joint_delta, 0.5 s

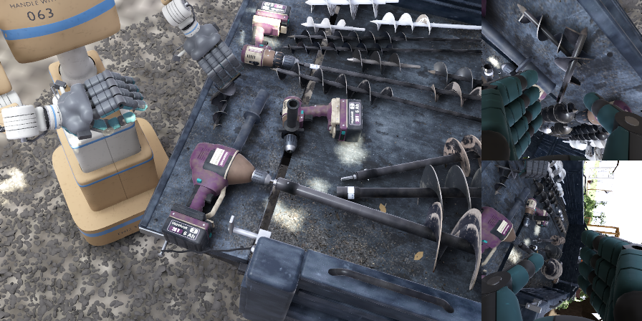R joints 33 3 107 76 -95 -42, 486 66 481, 0 95 -32, -2 32 95, 60, tips 0 -44 180, 43 41 184, 14 41 184, -14 41 184, -43 41 184. L joints -47 28 136 -8 -63 14, 221 466 145, 46 42 -79, -89 12 -45, 73, tips 0 51 181, 43 -48 184, 14 -48 184, -14 -48 184, -43 -48 184. Torso joints 663. Camera 1325 -66 1581, -44 25 -86, 45 89 2

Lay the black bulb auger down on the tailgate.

R500499499499500500501t500500500i500501500m500499500r500500500l500499500 L444421451491701248501t500501500i500500500m500500500r500500500l500500500
